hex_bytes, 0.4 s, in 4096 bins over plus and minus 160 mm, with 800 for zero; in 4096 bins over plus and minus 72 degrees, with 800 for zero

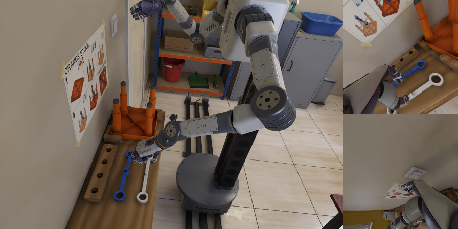R -96 294 1146, -3 -14 -99, -90 43 -3, 96, tips 15 -12 123, 21 106 124, 4 106 125, -13 107 122, -28 104 102. L -26 744 629, 0 100 0, 100 0 -9, 38, tips 15 -20 125, 23 -73 126, 6 -73 125, -10 -41 66, -21 -39 59. Base. Camera 839, 6 62 78, 99 -10 0

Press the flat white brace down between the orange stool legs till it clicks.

8008008008008008000008008008008008008008008008008008008008008008007B781193A7FA7FB7DF9A3800800800800800800800800800800800800800800800800800800
